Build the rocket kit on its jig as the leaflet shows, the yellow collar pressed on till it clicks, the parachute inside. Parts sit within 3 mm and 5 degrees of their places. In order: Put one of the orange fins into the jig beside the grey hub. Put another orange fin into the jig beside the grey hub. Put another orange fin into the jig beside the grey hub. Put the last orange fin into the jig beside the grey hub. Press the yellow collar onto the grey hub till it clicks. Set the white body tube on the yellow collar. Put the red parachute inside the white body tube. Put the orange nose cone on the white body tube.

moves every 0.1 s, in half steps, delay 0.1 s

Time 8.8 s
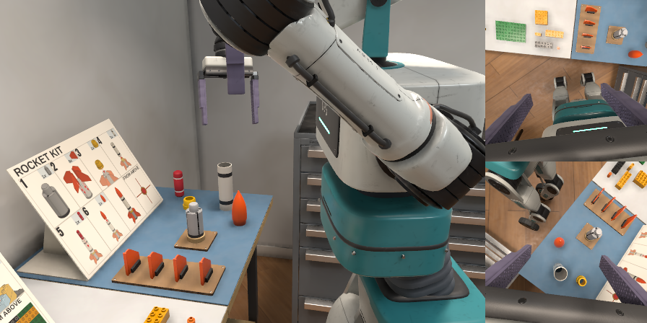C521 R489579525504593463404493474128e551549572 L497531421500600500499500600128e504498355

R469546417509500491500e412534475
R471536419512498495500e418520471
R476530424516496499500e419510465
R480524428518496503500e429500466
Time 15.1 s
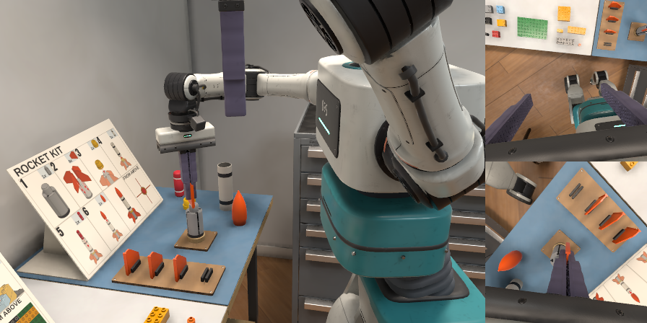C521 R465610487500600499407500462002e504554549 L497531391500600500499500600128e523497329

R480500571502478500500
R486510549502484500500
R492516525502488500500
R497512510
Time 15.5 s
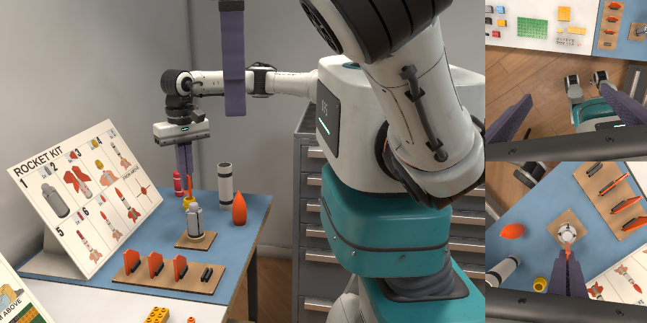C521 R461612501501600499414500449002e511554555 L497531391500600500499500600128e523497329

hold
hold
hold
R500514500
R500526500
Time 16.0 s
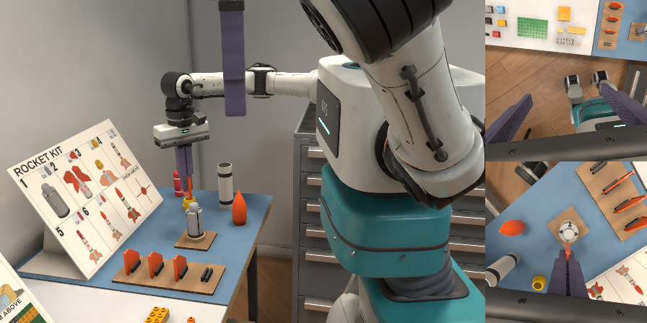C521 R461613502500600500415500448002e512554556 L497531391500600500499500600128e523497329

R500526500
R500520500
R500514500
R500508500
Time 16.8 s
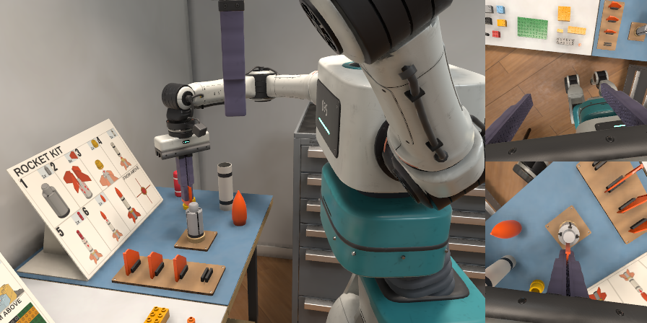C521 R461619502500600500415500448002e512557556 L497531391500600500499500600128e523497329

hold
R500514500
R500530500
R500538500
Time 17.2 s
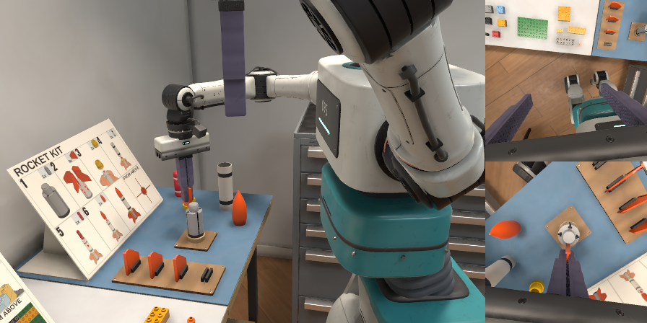C521 R461621502500600500415500448002e512557556 L497531391500600500499500600128e523497329

R500538500
R500540498
R498538500500498502500
R500528500
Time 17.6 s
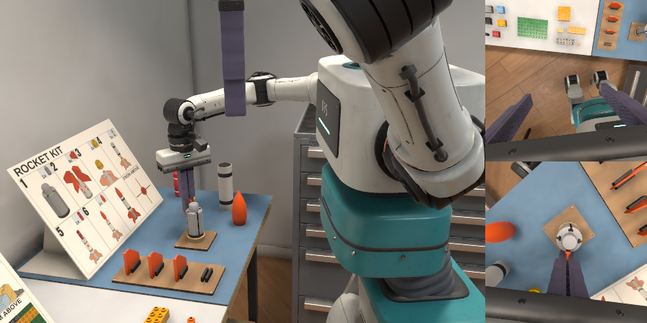C521 R461630501501600500415500448002e513561555 L497531391500600500499500600128e523497329

R500518500500500500520
hold
R500502500
hold
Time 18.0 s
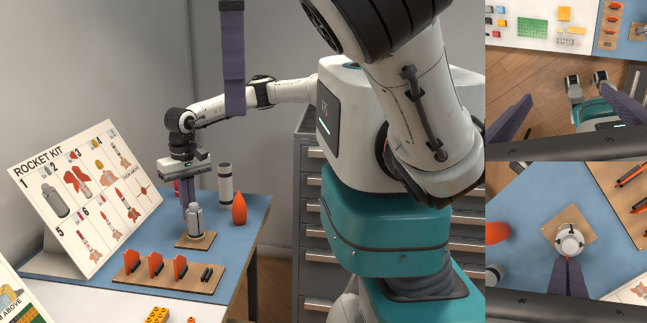C521 R460634501500600500415500447002e513562555 L497531391500600500499500600128e523497329

hold
hold
hold
hold
R500482500
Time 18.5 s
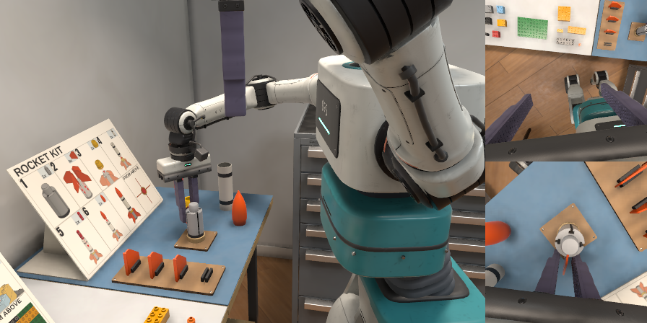C521 R460634501500600500415500447022e513562555 L497531391500600500499500600128e523497329

R500460500e500480504
R500434498500506500500e498472504
R499420492500514500500e492470499
R498428470500528500500
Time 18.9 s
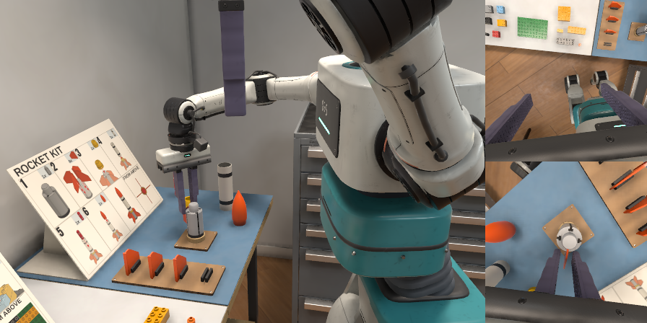C521 R461626501500600500414500449022e513559556 L497531391500600500499500600128e523497329

R501450444500538500500
R500482424500538500500
R499506412500536498500
R500518406500534498500
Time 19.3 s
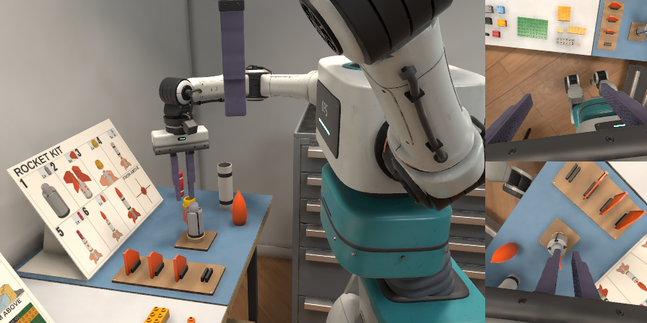C521 R460614490500600500404500472022e505556550 L497531391500600500499500600128e523497329

R500520404500534500500
R500520406500534502500
R500518408498532502500
R499522416498530502500
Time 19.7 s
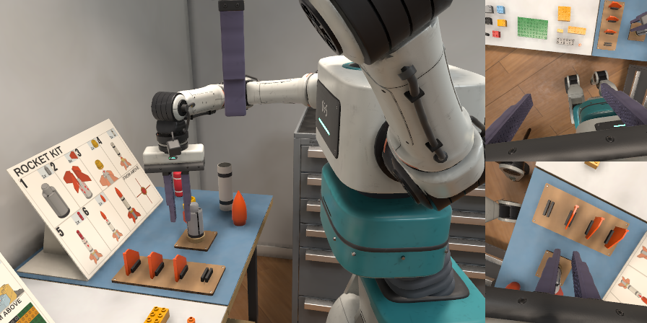C521 R461619469500600501400501498022e494559535 L497531391500600500499500600128e523497329

R500526430500528500500
R500530456500524500500
R500530480498516502500
R500518494498508502500
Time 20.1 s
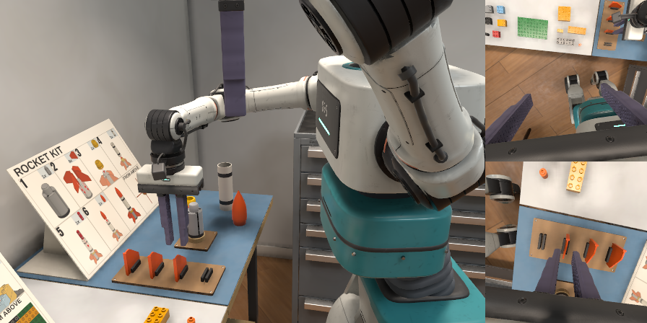C521 R460624454501600501402501520022e488562523 L497531391500600500499500600128e523497329

hold
R500500500
hold
R500502500
R500516500
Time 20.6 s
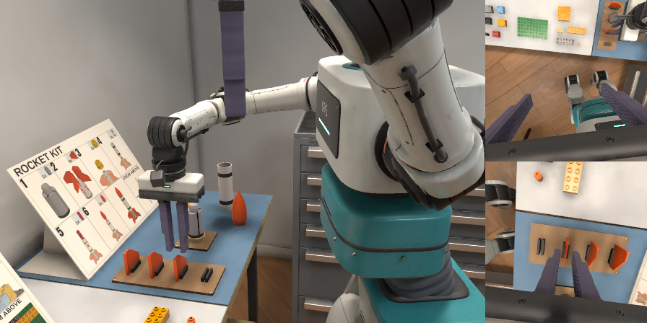C521 R460627453500600500403500523022e488564523 L497531391500600500499500600128e523497329

R500532500
R500546502
R500550502
R500540500
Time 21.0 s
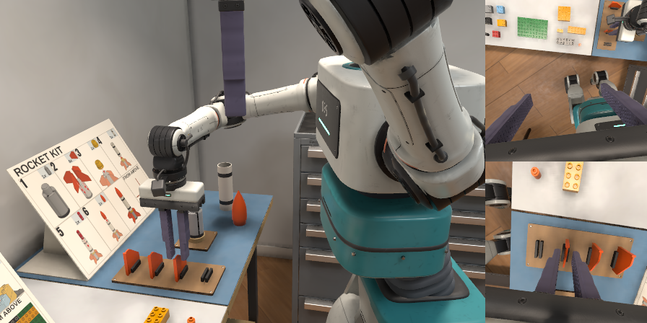C521 R460633453500600500403500523022e489567523 L497531391500600500499500600128e523497329

R500526498
R500514500
hold
hold
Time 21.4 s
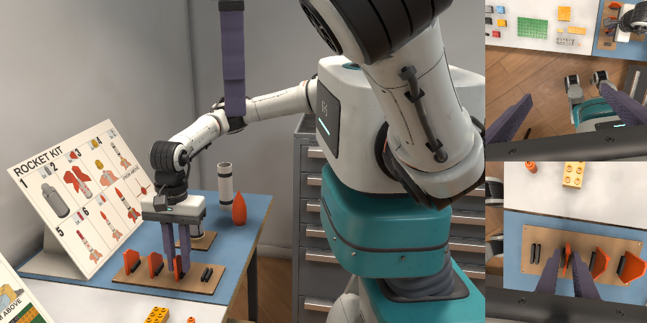C521 R460640453500600500403500523022e490570523 L497531391500600500499500600128e523497329

R500500500500500500478
hold
hold
hold
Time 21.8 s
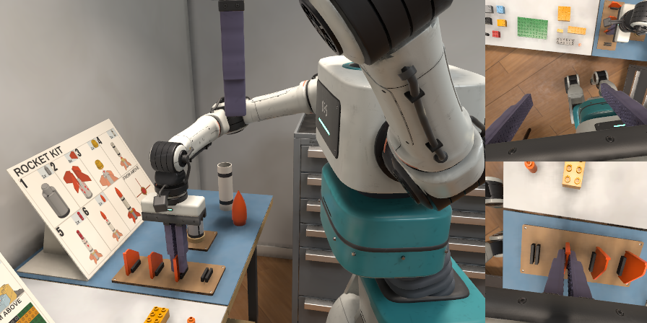C521 R460640453500600500403500523002e490570523 L497531391500600500499500600128e523497329

hold
hold
R500478500500502500500
R502458504500508500500
R506448523500518500500
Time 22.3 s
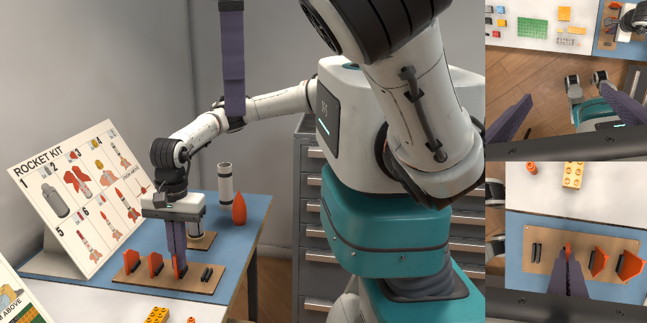C521 R460636453500600500403500525002e490569523 L497531391500600500499500600128e523497329

R512448543500526500500
R517450566500532500500
R521452582500536498500
R525456588500538498500
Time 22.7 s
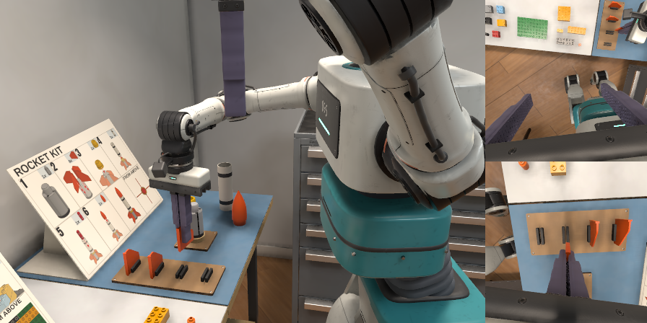C521 R464625465499600499411499545002e493564532 L497531391500600500499500600128e523497329

R525456590502538498500
R525454590502536498500
R525454588500536498500
R523462580500534498500e557470557
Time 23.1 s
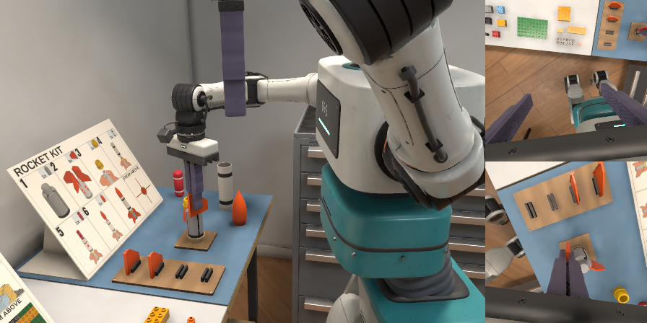C521 R469615485499600499427500568002e504559548 L497531391500600500499500600128e523497329

R520472570502532498500e551476544
R512496547502526498500
R506518527500520498500
R501518512500512500500
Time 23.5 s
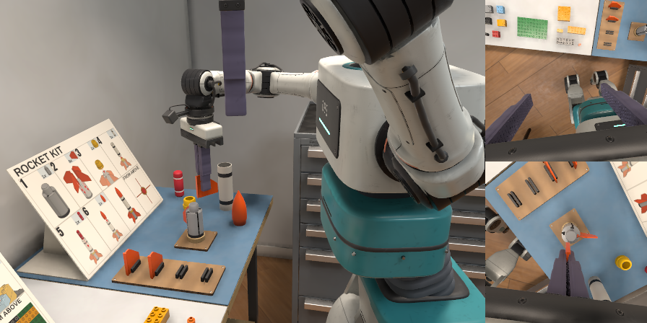C521 R473611498500600500444500583002e515555558 L497531391500600500499500600128e523497329

hold
hold
hold
R500514498
R500526498
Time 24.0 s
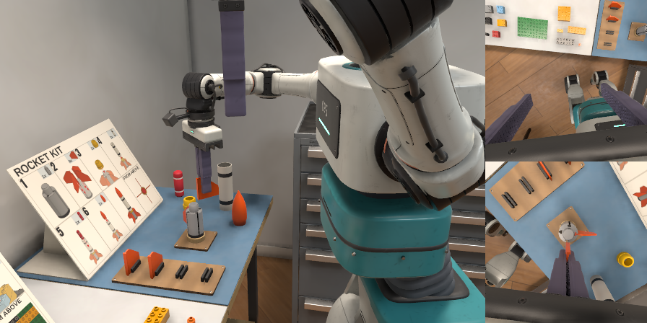C521 R473613499500600500447500585002e517556559 L497531391500600500499500600128e523497329

R500526500
R500520500
R500512500
R500508500
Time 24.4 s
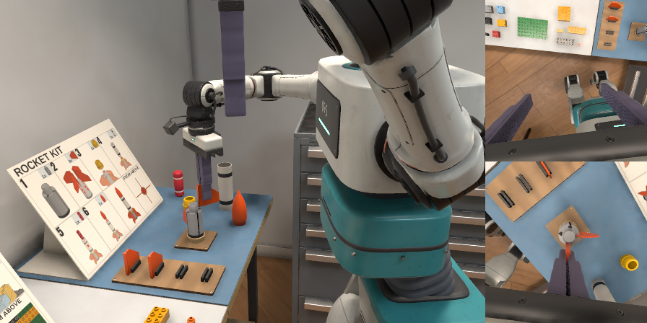C521 R473618498500600500447500585002e517558559 L497531391500600500499500600128e523497329

R500508500
R500506500
R500504500
hold
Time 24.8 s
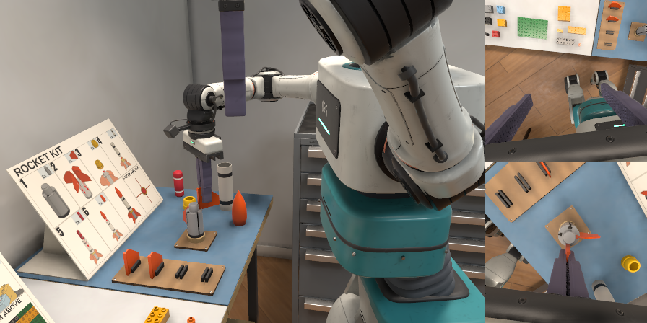C521 R473620498500600500447500585002e517558559 L497531391500600500499500600128e523497329

hold
hold
R500514500
R500528500
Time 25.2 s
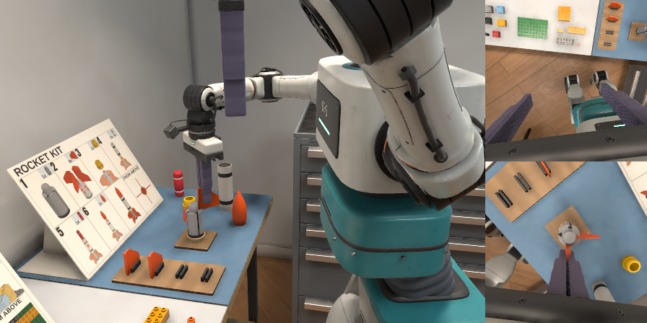C521 R473620498500600500447500585002e517558559 L497531391500600500499500600128e523497329

R500536500
R500540500
R500540500
R500538500
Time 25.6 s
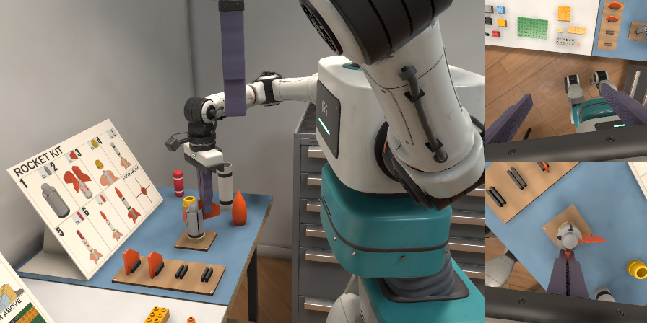C521 R473629498500600500447500585002e518561559 L497531391500600500499500600128e523497329

R500528500
R500518500500500500520
R500508500
hold
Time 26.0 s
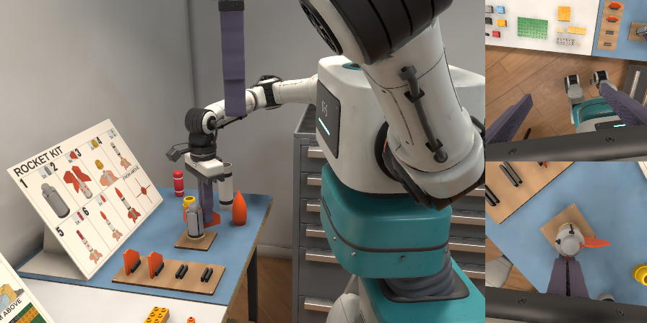C521 R473634498500600500447500585002e518563559 L497531391500600500499500600128e523497329

hold
hold
hold
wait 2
R500480500
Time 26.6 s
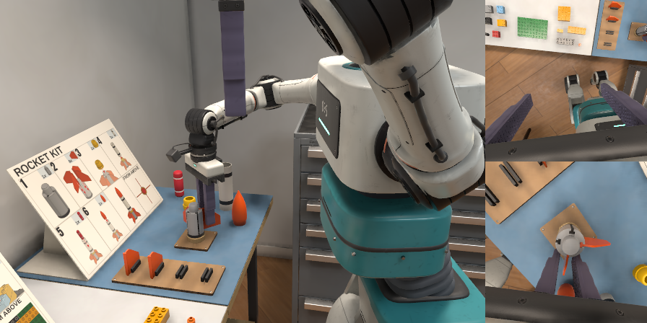C521 R473634498500600500447500585022e518563559 L497531391500600500499500600128e523497329

R500458500
R498434498500494500500
R497420494500486500500
R482430472500472500500
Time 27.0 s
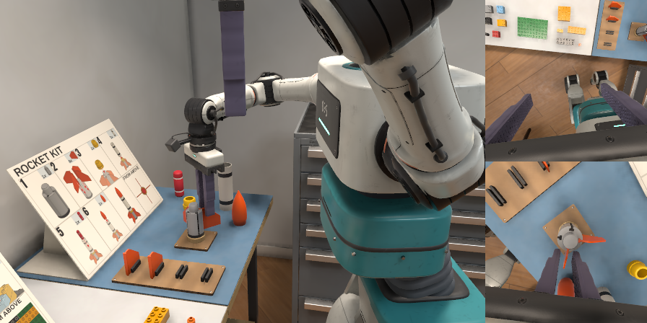C521 R473626498500600500446500584022e518561559 L497531391500600500499500600128e523497329

R468452449500462498500
R455482432502462498500e430492444
R450506424502466500500
R448516419500468500500
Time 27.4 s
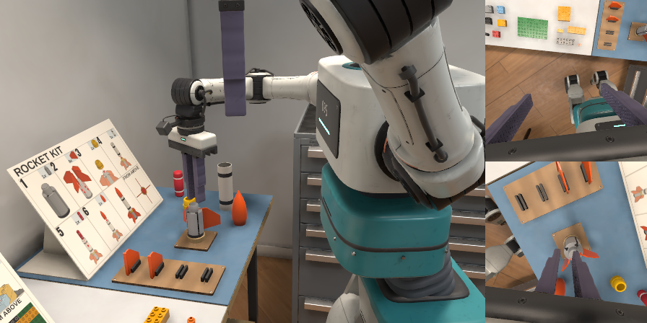C521 R466615488500600500426500568022e507557551 L497531391500600500499500600128e523497329

R446520419498468502500
R447520417498466502500
R448520419500466502500
R454522428500470502500
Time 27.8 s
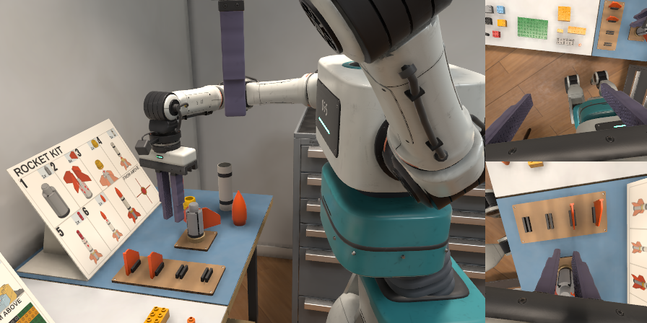C521 R455619470501600500411501547022e493559534 L497531391500600500499500600128e523497329

R459524440500474502500
R473530462498478502500
R487532483498484502500
R496522496500492502500
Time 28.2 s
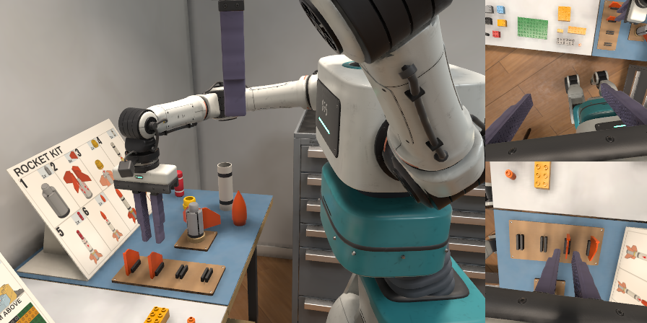C521 R446624457501600500404501527022e487561520 L497531391500600500499500600128e523497329

hold
R500500500
hold
R500502500
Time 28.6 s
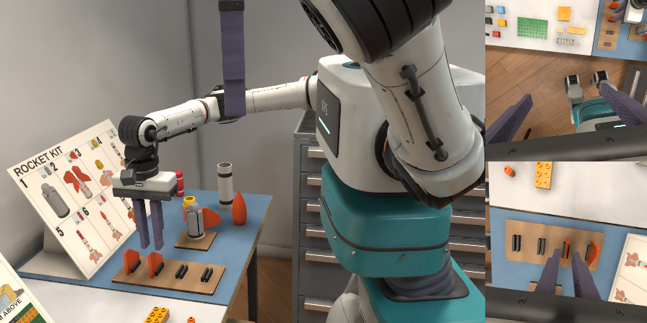C521 R446627456500600500403500523022e487562519 L497531391500600500499500600128e523497329

R500516500
R500532500
R500544500
R500550500
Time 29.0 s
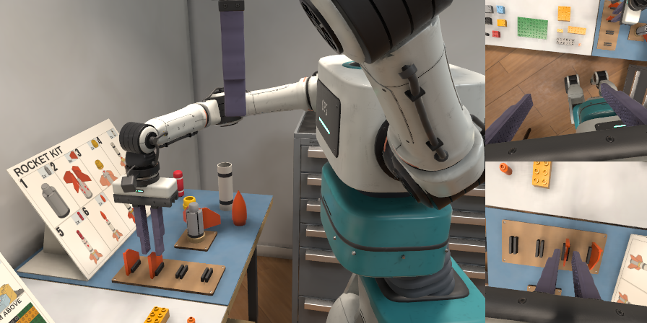C521 R446631456500600500403500524022e487564519 L497531391500600500499500600128e523497329

R500542500
R500528502
R500512500
hold
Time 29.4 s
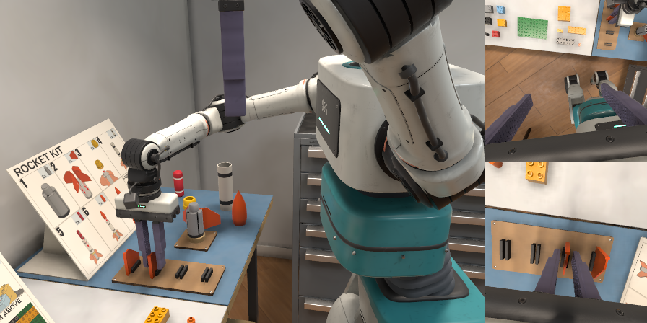C521 R446639457500600500403500524022e488568519 L497531391500600500499500600128e523497329

R500500500
R500500500500498500478
hold
hold
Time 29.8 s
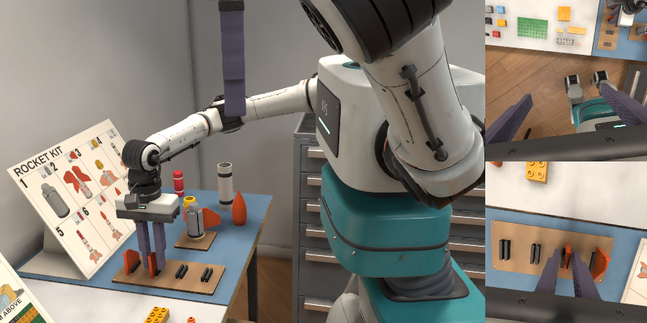C521 R446640457500600500403500523021e488568519 L497531391500600500499500600128e523497329

hold
hold
hold
R500482500498496500500
R500464500498484500500
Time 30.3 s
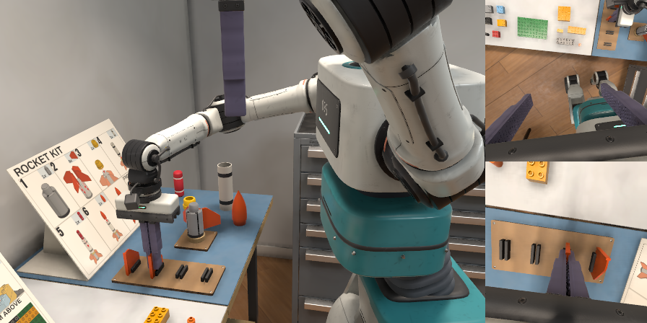C521 R446640456500600500403500523002e488568519 L497531391500600500499500600128e523497329

R500454502500458500500
R500446506502430500500
R508460519502422500500
R511470531500420500500
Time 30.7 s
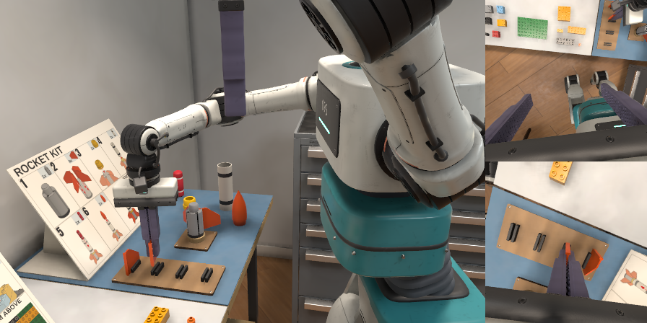C521 R446630457500600500400500492002e487563520 L497531391500600500499500600128e523497329

R515474541500420498500
R516476546500420498500
R516478546500420498500
R516478547500420500500
